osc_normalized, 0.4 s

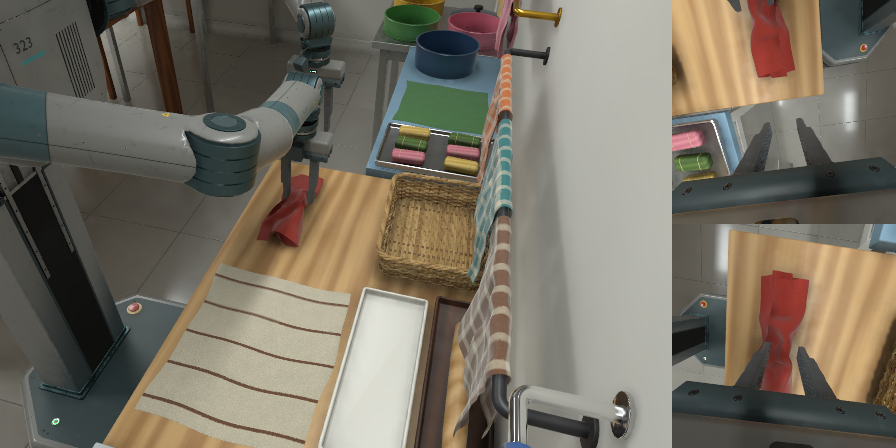R 493 193 873, -4 0 -100, 100 0 -4, 47. L 471 414 927, 1 0 -100, -100 0 -1, 44. Base. Camera 779 -694 1616, -16 73 -67, 97 24 3

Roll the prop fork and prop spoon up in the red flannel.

[0.017, -0.067, 0.147, 0.011, -0.039, 0.000, 0.20, 0.000, 0.000, 0.000, 0.000, 0.000, 0.000, 0.31, 0.000, 0.000, 0.000]
